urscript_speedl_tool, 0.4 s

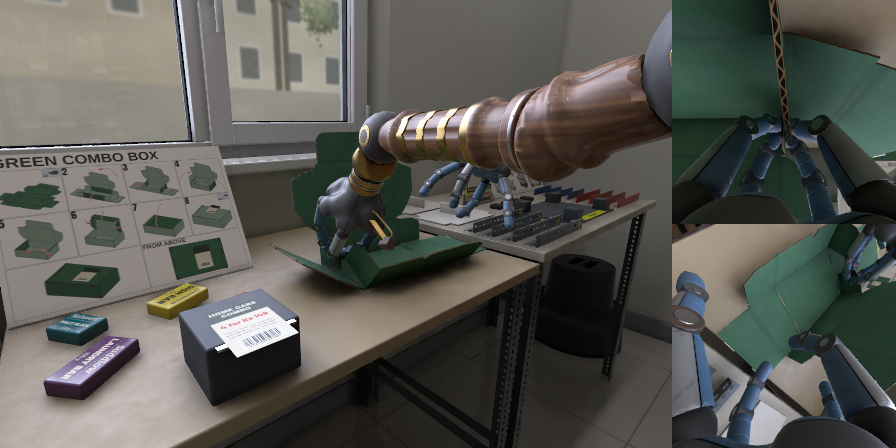R 306 197 906, -57 77 -27, -66 -24 71, 195, tips 0 -132 168, 23 0 181, 0 102 179, -39 0 179. L -6 253 736, -30 83 47, -28 40 -87, 4, tips 0 10 178, 12 -2 178, 0 -14 178, -11 0 179. Base. Camera 1067, 0 26 97, 100 1 0

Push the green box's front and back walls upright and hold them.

speedl(in_tool([0.025, 0.005, 0.116, -0.13, 0.34, 0.47]), a=5) # right
rq_move(0) # right
set_thumb([0.000, 0.000, 0.000]) # right
set_index([-0.031, 0.000, -0.011]) # right
set_middle([0.000, 0.000, 0.000]) # right
set_ring([0.000, 0.000, 0.000]) # right
speedl(in_tool([0.000, 0.001, 0.000, 0.00, 0.00, 0.00]), a=5) # left
rq_move(255) # left
set_thumb([0.000, 0.000, 0.000]) # left
set_index([0.000, 0.000, 0.000]) # left
set_middle([0.000, 0.000, 0.000]) # left
set_ring([0.000, 0.000, 0.000]) # left
set_base([0.000, 0.000, 0.000])
